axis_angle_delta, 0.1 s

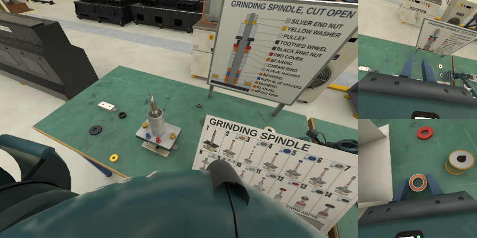R 471 -309 21, 12 73 -67, 99 -16 0, 47. L 458 100 584, 73 -13 -67, -17 -99 0, 24. Base. Head 15 50. Camera 104 20 567, 62 17 -77, 26 -97 0

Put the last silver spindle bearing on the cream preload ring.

right position: 0.0 0.0 0.0; gripper: 4.0
left position: 0.0 0.0 0.0
base: 0.0 0.0 0.0
